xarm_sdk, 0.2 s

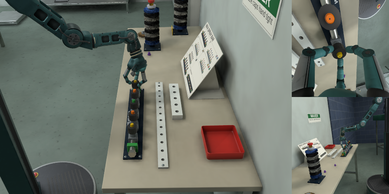R 562 -39 113, -10 19 -98, -41 89 21, 37, tips 0 -29 151, 21 12 151, -22 13 152. Base. Camera 143 -1209 895, 31 75 -58, 92 -40 -3
arm.set_servo_cartesian([561.5, -38.9, 112.6, 167.6, -0.4, -155.3])
arm.set_gripper_position(210)
arm.move_thumb(0.0, -29.1, 151.0)
arm.move_index(21.4, 12.4, 151.0)
arm.move_middle(-22.4, 13.0, 152.0)
base.move(0.0, 0.0, 0.0)

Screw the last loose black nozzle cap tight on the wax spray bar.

arm.set_servo_cartesian([561.4, -38.5, 109.7, 167.7, 0.1, -125.8])
arm.set_gripper_position(198)
arm.move_thumb(0.0, -29.0, 150.9)
arm.move_index(22.0, 12.4, 150.9)
arm.move_middle(-18.4, 11.0, 150.1)
base.move(0.1, 0.0, 0.0)
